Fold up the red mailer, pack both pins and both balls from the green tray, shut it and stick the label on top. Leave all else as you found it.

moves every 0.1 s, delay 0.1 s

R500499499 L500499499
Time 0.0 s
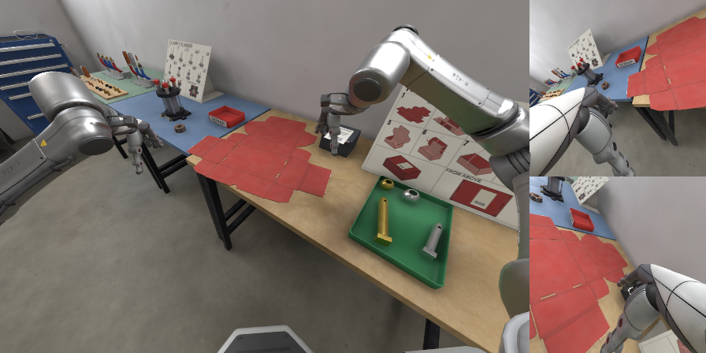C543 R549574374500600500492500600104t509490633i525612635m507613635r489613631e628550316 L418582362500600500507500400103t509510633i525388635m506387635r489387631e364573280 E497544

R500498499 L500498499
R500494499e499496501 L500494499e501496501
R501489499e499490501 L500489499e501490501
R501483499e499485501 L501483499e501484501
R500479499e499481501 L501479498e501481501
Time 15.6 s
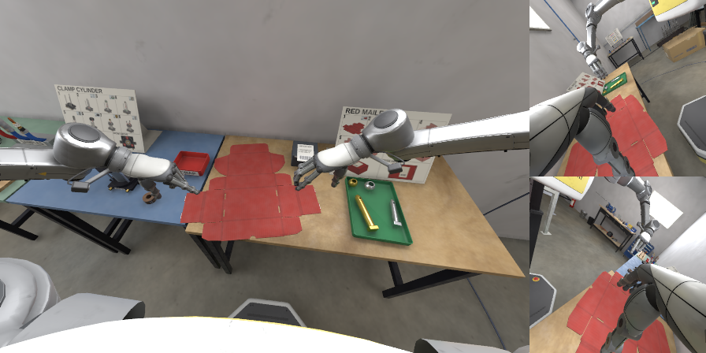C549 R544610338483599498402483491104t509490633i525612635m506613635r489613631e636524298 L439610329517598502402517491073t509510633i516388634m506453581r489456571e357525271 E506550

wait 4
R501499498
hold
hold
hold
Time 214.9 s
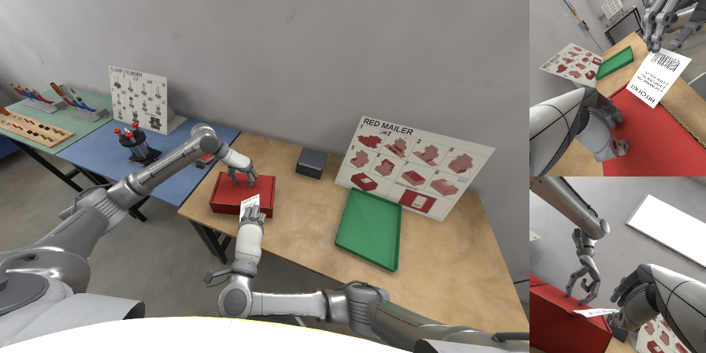C549 R498629322510556582511417555019t516533635i525567635m507568635r489543572e576640262 L482642364501600501400501510030t515471633i525424635m507425635r490457568e397603307 E506550

R539491491500489499500e559488500 L500504475t499508501e493509485
R539493494500489499500t500500499e561483502 L500504475e493509485
R539494496500490498500e561478501 L500504474t499505501e492508485
R537494496499490498500e558474501 L499504474e492507486
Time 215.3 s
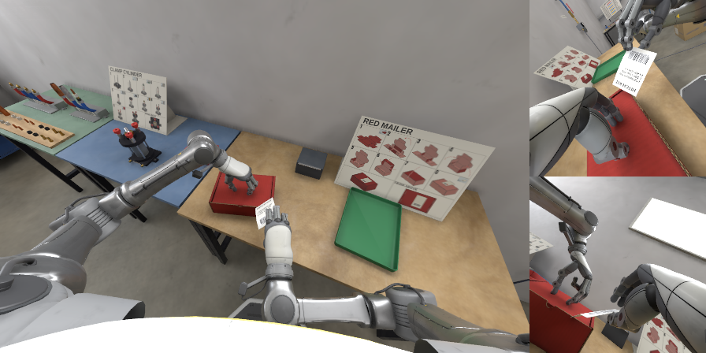C549 R514626319498557582500418557018t516533634i525567635m507568635r489543572e601633262 L482642354501600501400501510041t514479634i525422635m507422635r489457571e393606301 E506550

R525496497t500501500 L499504482
R510498498500498500500
Lt500499500
L499504497t500497500
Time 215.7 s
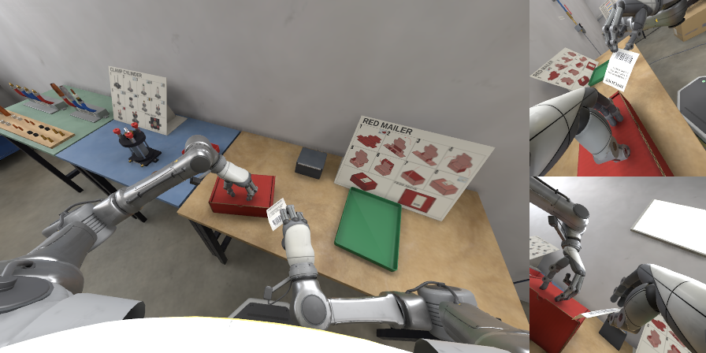C549 R520625319493558581496418557018t516534634i525567635m507568635r489543572e610628263 L481642350501600501400501510043t513481635i525422635m507421636r489457571e391606299 E506550

hold
Lt501497500
Lt501496500
R500500499
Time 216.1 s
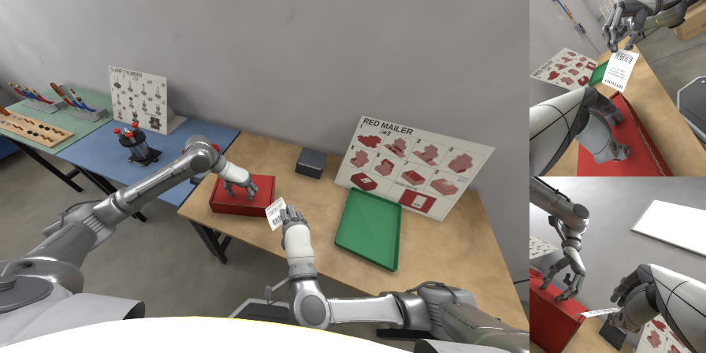C549 R520625319494557582496418557017t516534634i525567635m507568635r489543572e610629262 L481642350501600501400501510042t513480635i525422635m507421636r489457571e391606299 E506550

Lt501495500
R500500499 Lt501495499
Lt501494499
hold
Rt500499500 Lt501494499
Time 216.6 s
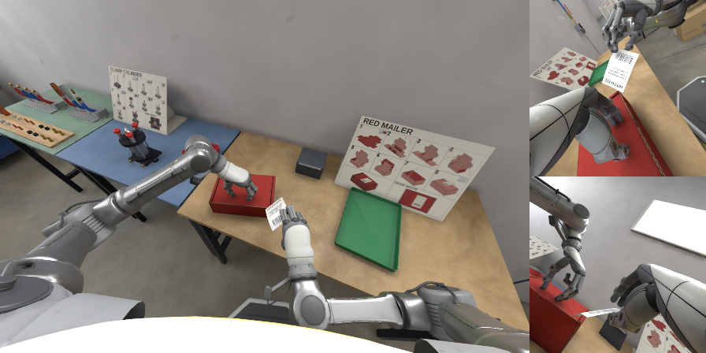C549 R520625319494557582496418557017t516534634i525567635m507568635r489543572e610629262 L481642350501600501400501510041t514479634i525422635m507421635r489457571e392606299 E506550

Lt501493499
R501495499 L501499498t501495500i500502501m500503500
R501485499 L501489498i500501500m500502499
R497482502501501501500 L496481503t501490498i500505499m500506498r500500498
R491488507501504504500 L486481513t501482496i499510498m500510497r500500497
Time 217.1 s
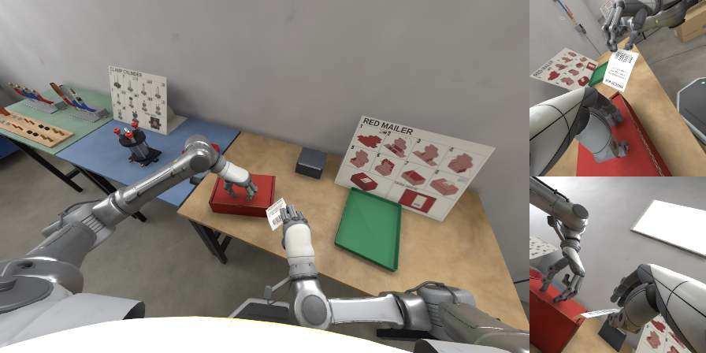C549 R520621319494558582496418557018t516533634i525567635m507568635r489543572e609629263 L481639350502600500400502510034t515474634i525423635m507424635r489457571e390605300 E506550

R485497512501506506500t500501499e473510509 L477487521t500501501i500500501m500499501r500500501
R482502516502508507500e468511509 L472490527t499507502i501498501m500497502r500500502
R480504517502508508500e465511507 L472492527
R480504517502509508500e464511505 L473493526
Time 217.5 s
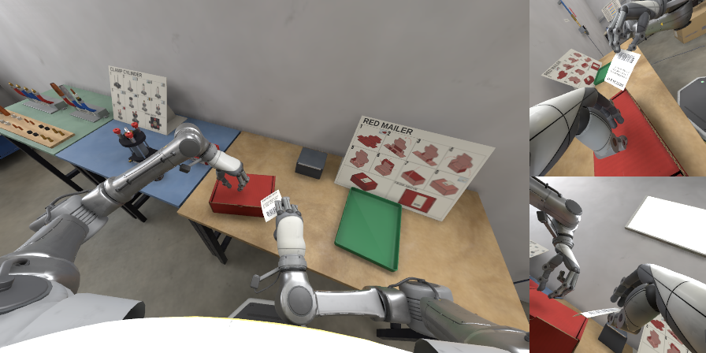C549 R513620324497555583509417556017t516534634i525567635m507568635r489543572e596634266 L472634359502600500400502510030t515471634i525425636m507425635r489457571e387598302 E506550

R480504517502509509500e462510505 L477494521
R479506519502509509500t500500501e461508505 L481496517t500501500
R478507520502509509500e459506505 L484498514
R478506520502510509500e458504505 L485499513
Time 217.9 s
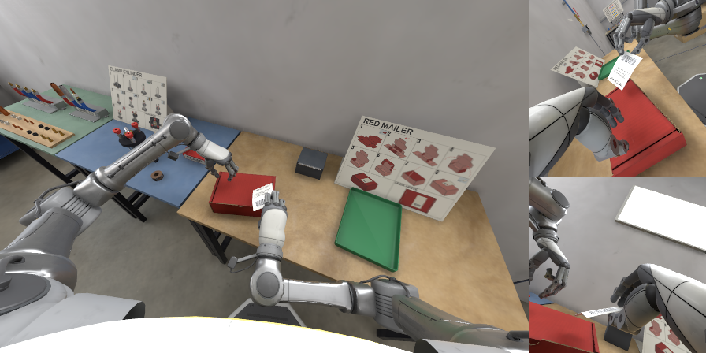C549 R504623333501553585526418551018t516534634i525567635m507568635r489543572e579638267 L462633368502600500400502510033t515474634i526425635m507425636r489457572e386595304 E506550

R479506519502510510500e459502505 L487499511
R479506518502509509500e461501505 L491499508
R481507517502508508500e463499505 L495499504
R482506516501508508500e466496508
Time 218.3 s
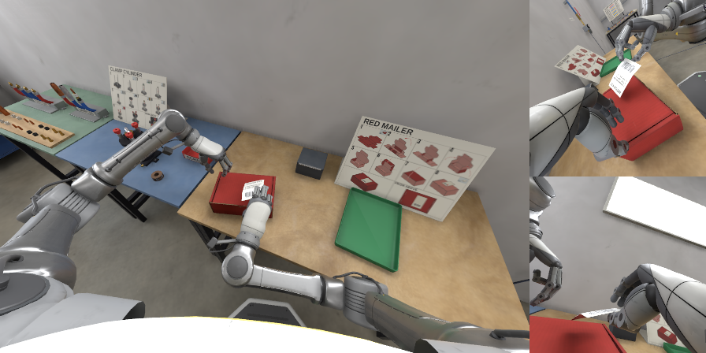C549 R495626341506551586543421544017t516534634i525567635m507568635r489543572e563638269 L457633372502600500400502510033t514474634i526425635m507425636r489456572e386593305 E506550

R483506515501508508500e468492514
R483506515501507508500t500499500e470489518
R486505513501506506500e476489516 L501499499
R493502506e487494509
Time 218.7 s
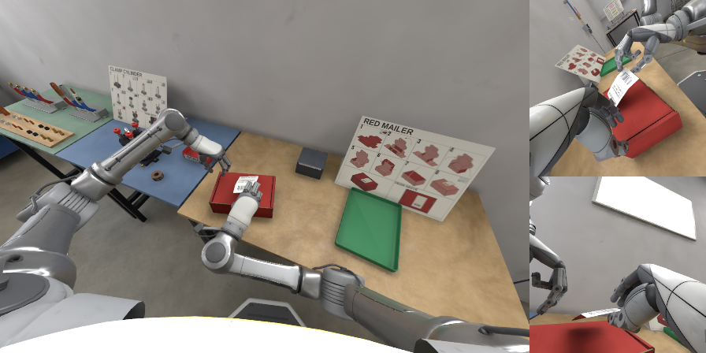C549 R488629348510550586557426536018t516533634i525567635m507568635r489543572e551634275 L457633372502600500400502510033t514474634i526425635m507425636r489456572e386593305 E506550

R499500500500501501500
hold
hold
Rt500501500
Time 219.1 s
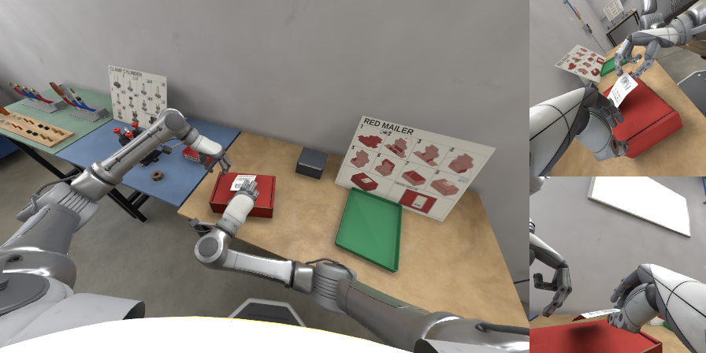C549 R487629349511550586559427535018t516533634i525567635m507568635r489543572e550634275 L457632372502600500400502510033t514474634i526425635m507425636r489456572e386593305 E506550

hold
hold
hold
hold
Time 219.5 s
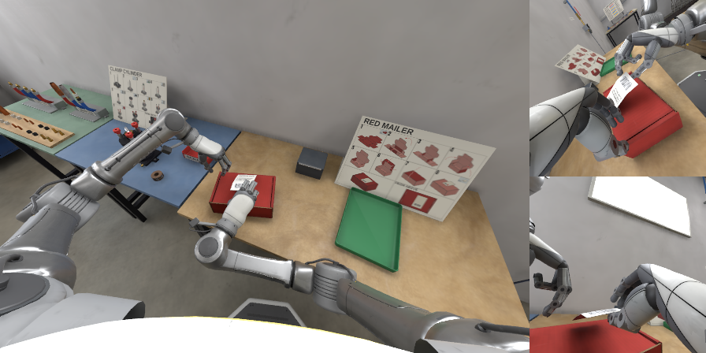C549 R487629349511550586558427535018t516534634i525567635m507568635r489543572e550634275 L457632372502600500400502510033t514474634i526425635m507425636r489456572e386593305 E506550

R500503498501500501500e500498503 L509500498
R500507498502500502500e501498504 L517501497
R500509498502500503500e501498504 L522501497
R501509497501500503500e501498504 L522501497500499500500
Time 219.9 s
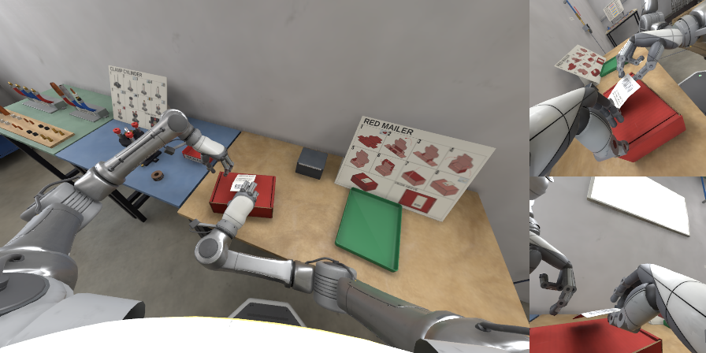C549 R487631349510549587560427534018t516534634i525567635m507568635r489543572e550633276 L461633372502600500400502510033t514474634i526425635m507425636r489456572e389595306 E506550

R500508497501500502500e500498504 L521501496
R500508497502500502500e500498504 L522501496
R500506498t500500499e500497506 L526502496
R501503498501500500500e500496507 L531503496
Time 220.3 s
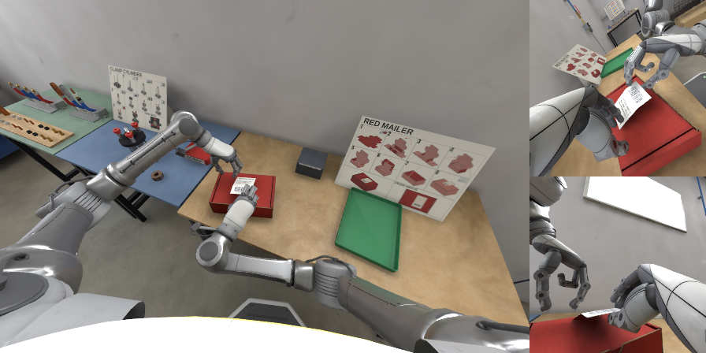C549 R486635348508547588562429532018t516534634i525567635m507568635r489543572e551633278 L470634371502600500400502509033t514474634i526425635m507425636r489457572e393597309 E506550

R501502499501500500500 L533504495
R501502499501500500500t500499500 L531504495
L520506497
L509508498
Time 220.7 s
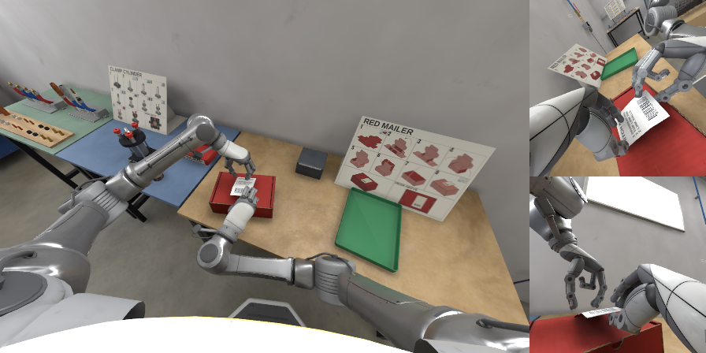C549 R486636348509546589562428531018t516534634i525567635m507568635r489543572e550632279 L482636370502600500400502509033t514474634i526425635m507425636r489456572e400600312 E506550

Rt500500501 L503509499
L501509498
L501510498
L502509499
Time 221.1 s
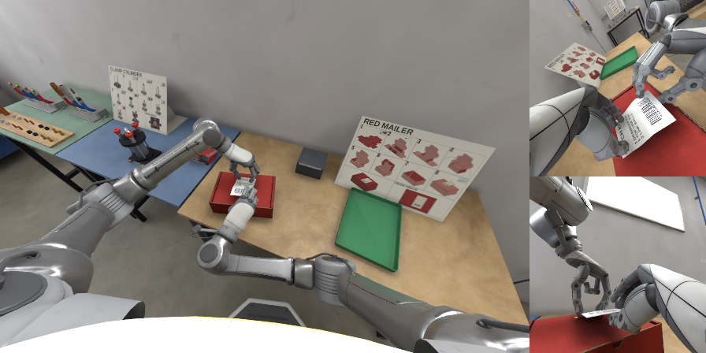C549 R486636348509546589562428531018t516533635i525567635m507568635r489543572e551632279 L484640370502600500400502509033t514474634i526425635m507425636r489456572e401602311 E506550

L502505499
hold
hold
Lt500499500m500499500
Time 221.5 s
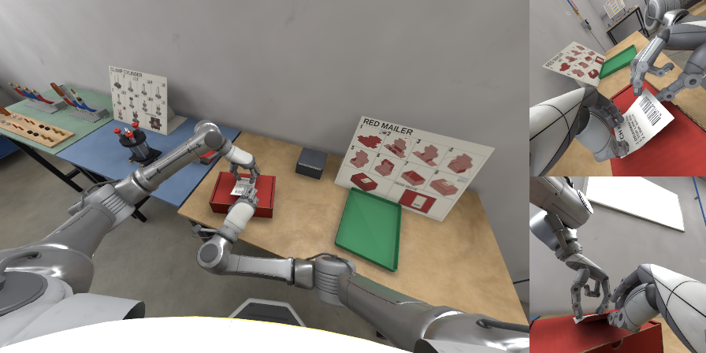C549 R486636348509546589562428531018t516533635i525567635m507568635r489543572e550632279 L484641370502600500400502509034t514475634i526425635m507425635r489456572e401602311 E506550

hold
L500505497
L500505493
Rt500500499 L500505489t500499500
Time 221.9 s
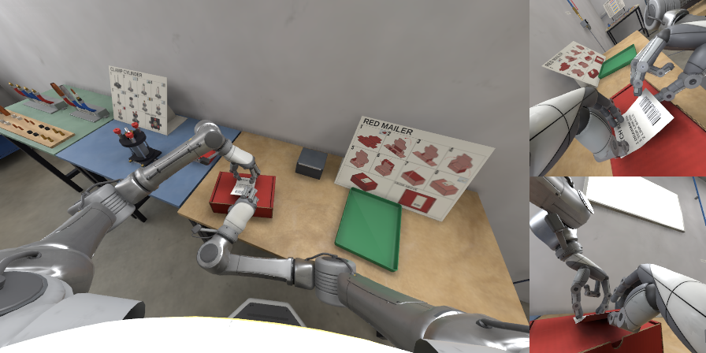C549 R486636348509546589562428531018t516533635i525567635m507568635r489543572e550632279 L484641370501600501400501509034t514475634i526425635m507424635r489456572e401602311 E506550

L499505486
R500499496 L499505488t500499500
R500500492
R500500490 Li500499500
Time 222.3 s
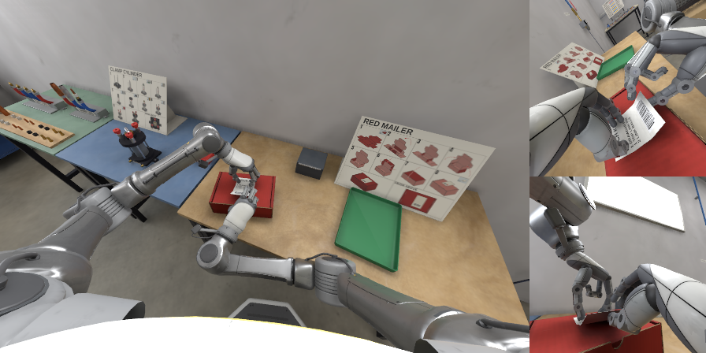C549 R486636347509546589562428531018t516533634i525567635m507568635r489543572e550633278 L484641366502600501400502509033t515474634i526425635m507424635r489456572e399603309 E506550

R500500489 Lt500500501
R500499487t501503500 L501504498
R500498485t501505499 Lt500502501
R499498484
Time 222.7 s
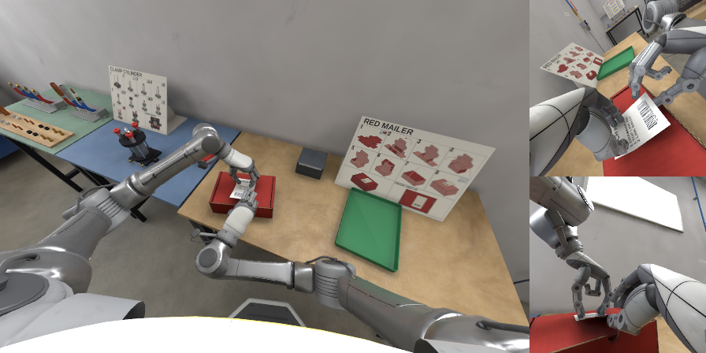C549 R486637343509546589562428531020t515531635i525567635m507568635r489543572e551634276 L484641365502600500400502509030t515470634i526424635m507424635r489456572e399603308 E506550

R499500486t501505499 L500504499t499505501
R500500489 Lt499506501
Rt500500501 Lt499507501
Rt500498500 Lt499508501
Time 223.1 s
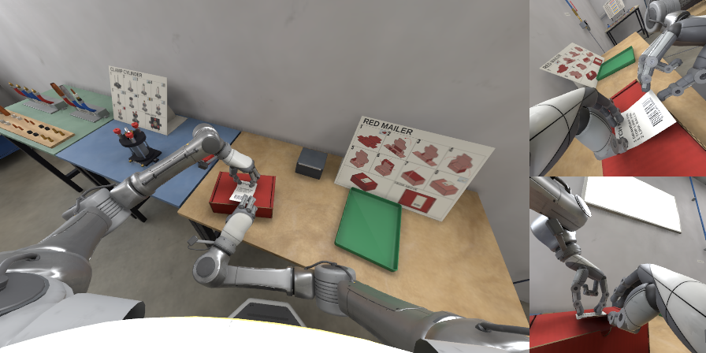C549 R486637339509546589562428531016t516536634i525567635m507568635r489543572e550635275 L484641366502600500400502509029t515470634i526424635m507424635r489456572e399603309 E506550

Lt498509501
R500499500t500499500 Lt498510502
hold
Lt498511502
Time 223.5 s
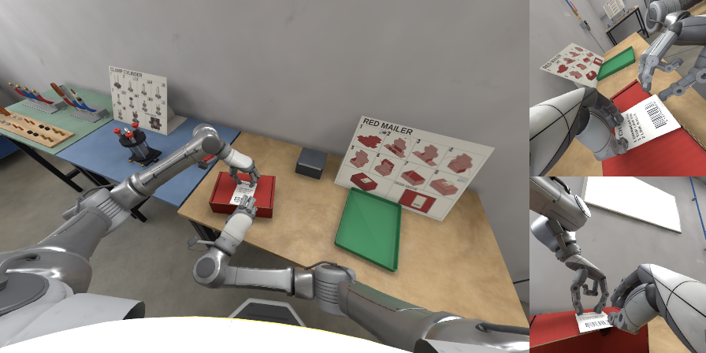C549 R485637339509546589562428531018t516534634i525567635m507568635r489543572e550634275 L484641366502600500400502509030t515471634i526424635m507424635r489456572e399603309 E506550

R500499500
Lt498512501
Lt498513501
hold
Lt498513502
L499504500
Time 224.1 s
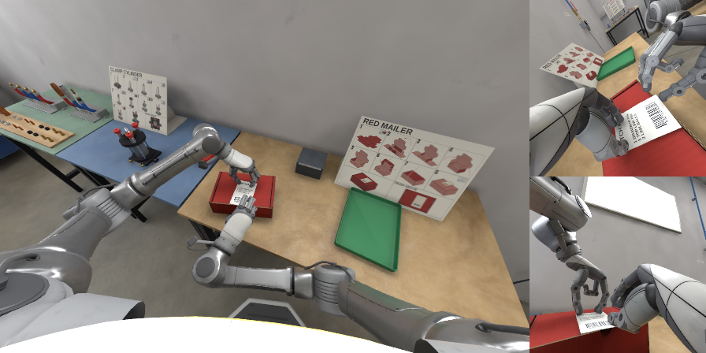C549 R485637339509546589562428531018t516534634i525567635m507568635r489543572e550634275 L484641366502600500400502509033t515473634i526424635m507424635r489456572e399603309 E506550

L498504503500497500500t498512502
L496505507500495500500t498512501
L496505509500494500500
L496504510500494499500
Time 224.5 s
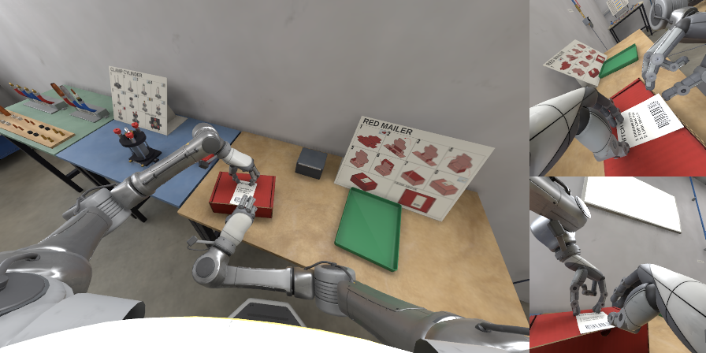C549 R485637340509546589562428531018t516534634i525567635m507568635r489543572e550634275 L483641368501600500400501503036t514476635i526424635m507424635r489456572e399603309 E506550

L497504510500494499500
L497504509500494499500
L498504506t499506500
Lt499505500
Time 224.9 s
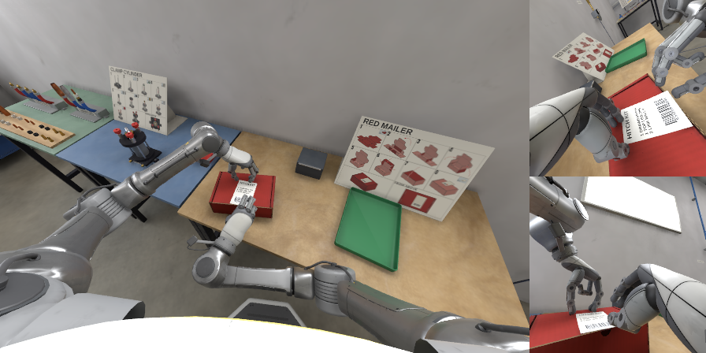C549 R485637340509546589562428531018t516534634i525567635m507568635r489543572e550634275 L482641371501600500400501495038t514479635i526424635m507424635r489456572e399604309 E506550

Lt499504501
Lt499503501
R501499499499499499500 Lt500502501
R502499496496497495500 L497500501t500501500
R503499492493493490500 L494495501t500501500
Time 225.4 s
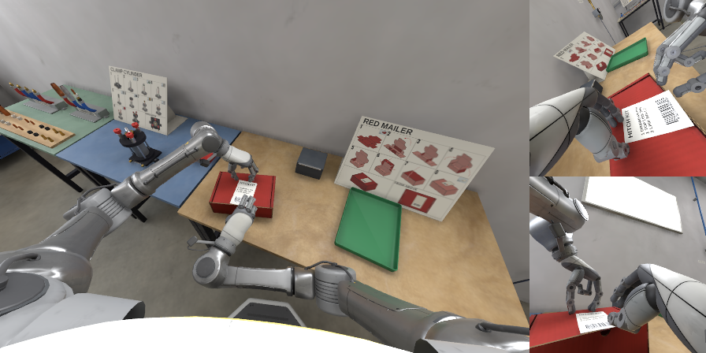C549 R485637339508548588559427534018t516534634i525567635m507568635r489543572e551635275 L482641371501600500400501495037t514478635i526424635m507424635r489456572e399603309 E506550

R503500490491491488500 L492491500t500501500
R503500491490491488500e516505494 L491489499501501500500t501497500
R502502495490492487500e513507488 L487493497500503500500t501496500
R502505500490492487500e511506488 L482497497500506500500
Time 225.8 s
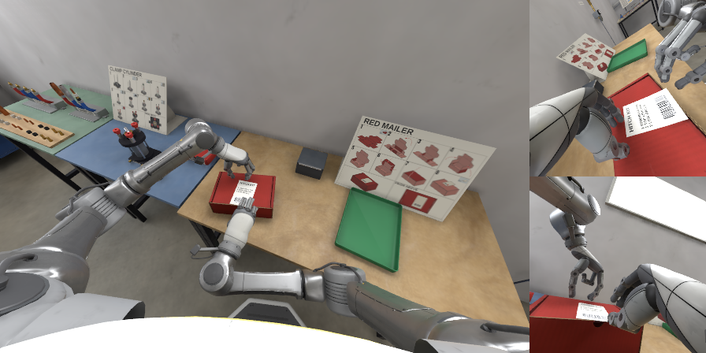C549 R486637335507558581540424551018t516534634i525567635m507568635r489543572e558636273 L477638371502600500400502497036t514477635i526424635m507424635r489456572e396601308 E506550

R501507503491491488500 L480500498500507500500t500497499
R501508503491491488500 L480500498500506500500
R501508503490491488500 L481500497500506500500
R501507503491492488500 L482500497500506500500
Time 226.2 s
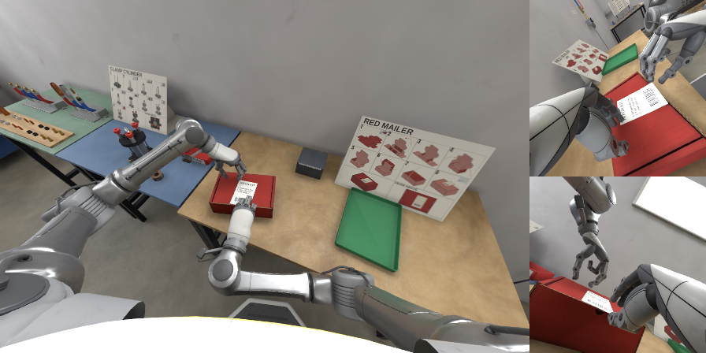C549 R486641337509568573519427565018t516534634i525567635m507568635r489543572e563636272 L469638370502600500400502506033t515474634i526424635m507424635r489456572e391599306 E506550

R501505503494495492500 L488503498
R502503504 L496506498
R501501505 L501508499
R502501505 L502507499
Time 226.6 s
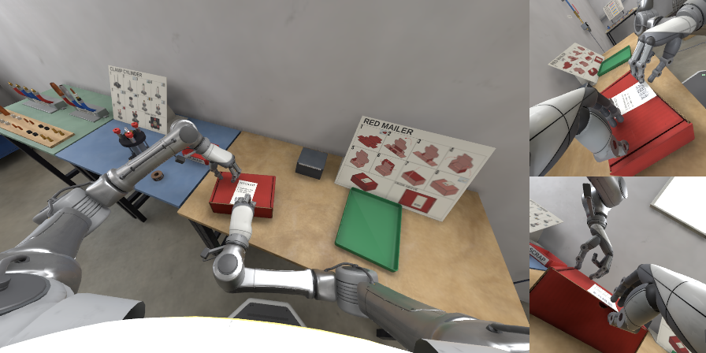C549 R487643339511571570510429570018t516534634i525567635m507568635r489543572e565636274 L466641370502600500400502509033t515474634i526424635m507424635r489456572e390599305 E506550

R501498503 L501504499
R501496501
R500494499
R501494499 Lt500501501
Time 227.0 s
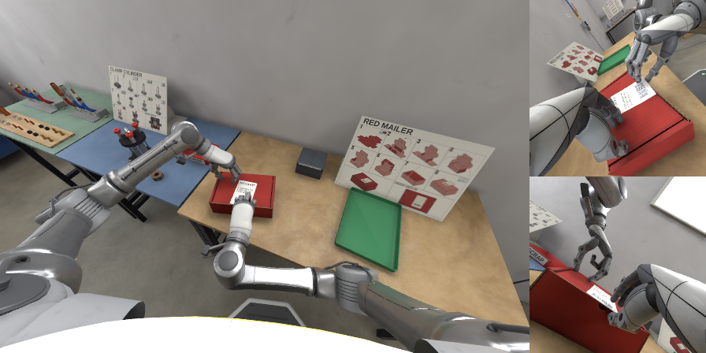C549 R487642340511571570511429570018t516534634i525567635m507568635r489543572e564636275 L466641370502600500400502509033t515474634i526424635m507424635r489456572e390599305 E506550

R501493500
R501494502
R501494502
R501494503
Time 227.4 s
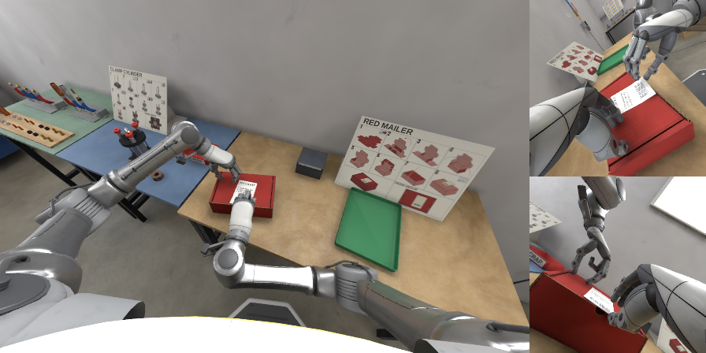C549 R487640341511571570511429570018t516533634i525567635m507568635r489543572e564635276 L466641370502600500400502509033t515473634i526424635m507424635r489456572e390599305 E506550

R501494503 Lt500502501
R501495504
hold
hold
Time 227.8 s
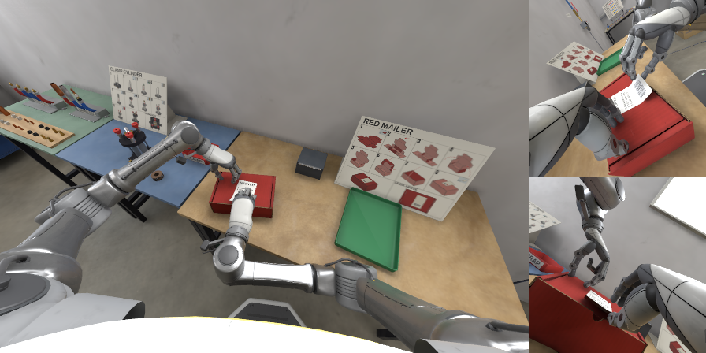C549 R487638342511571570511429570018t516533634i525567635m507568635r489543572e564635277 L466641370502600500400502509033t515473635i526424635m507424635r489456572e390599305 E506550

Lt500503500
hold
hold
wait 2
R502500499
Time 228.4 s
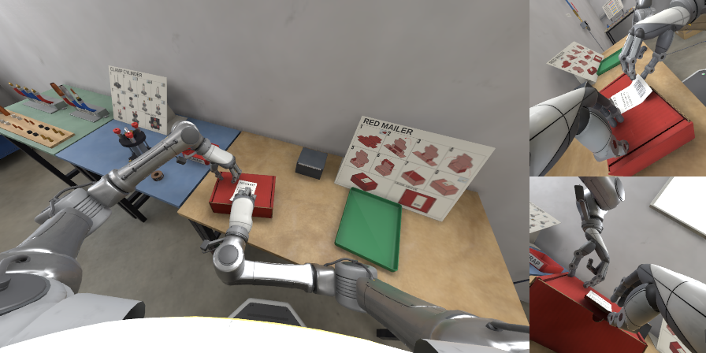C549 R487638342511571570511429570018t516533634i525567635m507568635r489543572e564635277 L466641370502600500400502509033t515474634i526424635m507424635r489456572e390599305 E506550

Re503498504
Lt499503501
R500499499
hold
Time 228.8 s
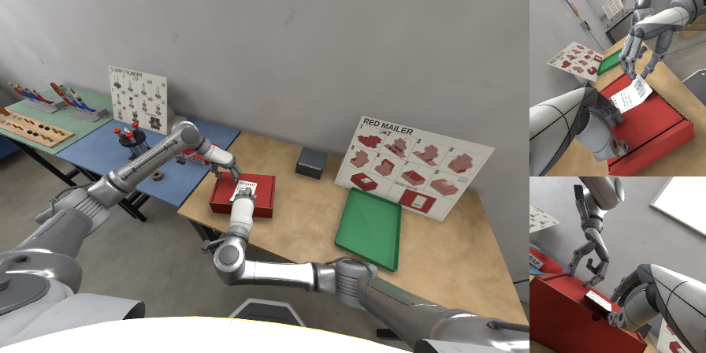C549 R487638342511571570511429570018t516533634i525567635m507568635r489543572e564634278 L466641370502600500400502509033t515474634i526424635m507424635r489456572e390599305 E506550

R500499500 Lt499504500
R498499502
R497499503
R497500503
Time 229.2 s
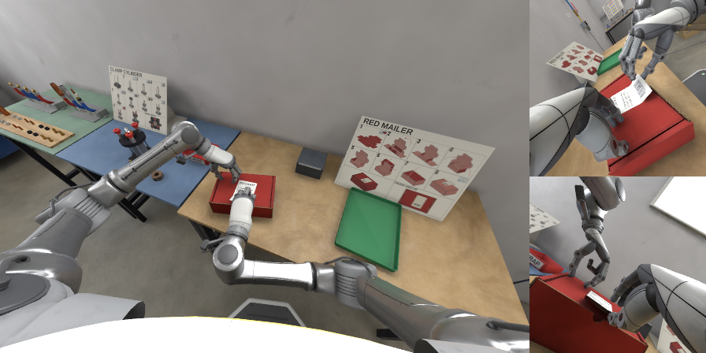C549 R486638343511571570511429570018t516533634i525567635m507568635r489543572e563634278 L466641370502600500400502509034t515474634i526424635m507424635r489456572e390599305 E506550

R497500503
R497500503
R496499503
R496499503
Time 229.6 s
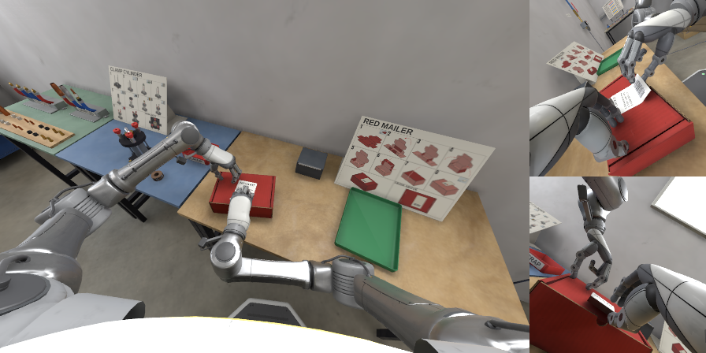C549 R484639344511571570511429570018t516533634i525567635m507568635r489543572e562634278 L466641370502600500400502509034t515474634i526424635m507424635r489456572e390599305 E506550

R497499502 Lt499504501
hold
hold
hold
Rt501504500i500496500m500497500
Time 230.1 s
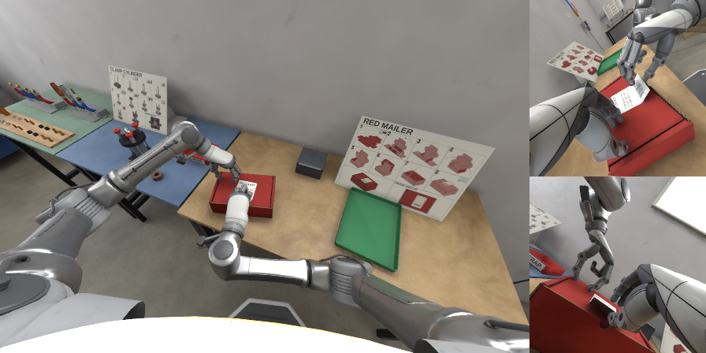C549 R483638345511571570511429570018t516533634i525567635m507568635r489543572e561634279 L466641370502600500400502509034t515474634i526424635m507424635r489456572e390599305 E506550

Rt501506500i500495500m500495500 Lt499504501
Ri500495500
Rt501505500i500494500m500495500
Rt501505500i500495500m500495500
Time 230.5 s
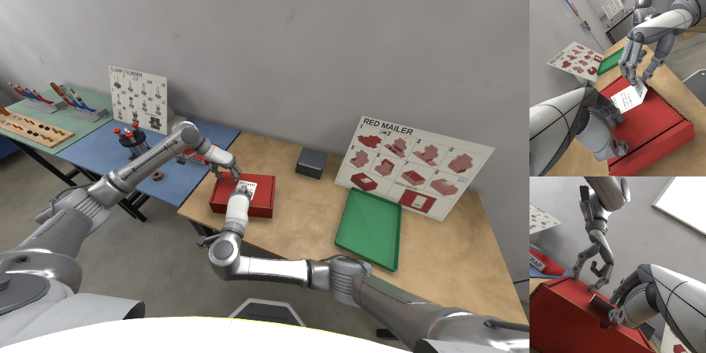C549 R483638345511571570511429570007t517539635i526562636m507563635r489543572e561634279 L466641370502600500400502509034t515474634i526424635m507424635r489456572e390599305 E506550

Rt501505500i500494500m500495500
Rt501505500i500495500m500495500
Rt500501500i500499500m500499500
Rt500505498i499497498m500499499r500500499
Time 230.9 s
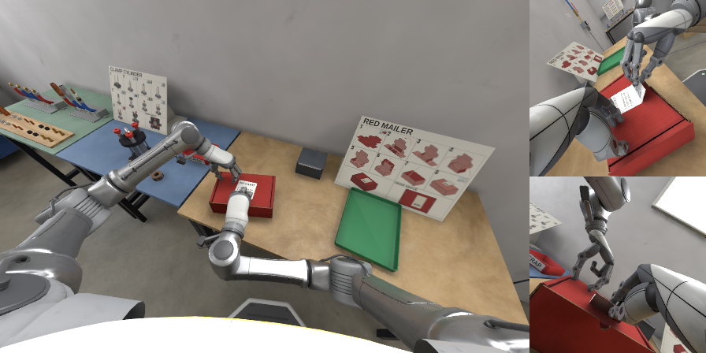C549 R483638345511571570511429570000t517543635i526557636m507557635r489543572e561634279 L466641370502600500400502509034t515474634i526424635m507424635r489456572e390599305 E506550

Rt501509496i499496497m500498498r500500497
Rt501511496i498494498m500496498
Rt501510496i499494498r500500497
Rt500509497i498493498r500500497
